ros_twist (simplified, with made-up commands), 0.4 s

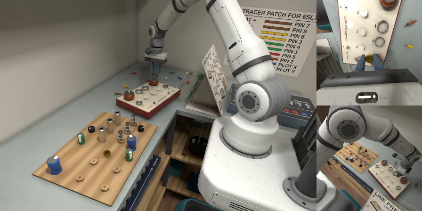R 535 -360 136, -1 1 -100, 100 0 -1, 23. Base. Camera 174 556 537, 29 -80 -52, -93 -37 6

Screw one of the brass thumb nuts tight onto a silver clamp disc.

twist: {linear: {x: 0.055, y: -0.119, z: -0.034}, angular: {x: -0.01, y: 0.00, z: 0.19}}
gripper: {position: 0.013}
cmd_vel: {linear: {x: 0.000, y: 0.000}, angular: {z: 0.000}}
